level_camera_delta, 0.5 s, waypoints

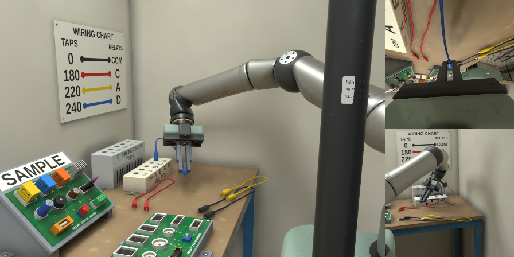R -24 269 895, 5 79 -61, 98 7 17, 11. Base. Camera 343, 0 18 98, 100 0 0

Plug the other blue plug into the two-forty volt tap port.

R437439600531504560489 B500500500
